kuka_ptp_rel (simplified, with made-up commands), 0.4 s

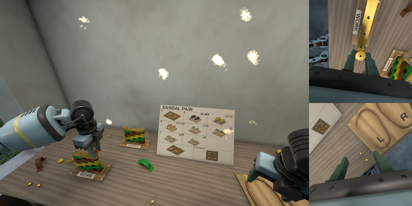R joints 135 64 -106 131 -97 88 97, 425 -299 180, 23 -13 -96, -52 -85 -1, 66. L joints 103 61 -72 108 -93 100 136, 472 332 152, -1 1 -100, 100 -1 -1, 25. Torso joints 428. Base. Camera 193 15 550, 89 15 -43, 16 -99 0

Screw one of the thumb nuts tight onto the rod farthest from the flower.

R: PTP_REL {A1 -0.02, A2 0.01, A3 0.00, A4 -0.04, A5 -0.01, A6 -0.02, A7 -0.05}
L: PTP_REL {A1 -0.62, A2 1.33, A3 0.25, A4 0.18, A5 -0.28, A6 -1.16, A7 -1.13}
L: GRIP(0.1)
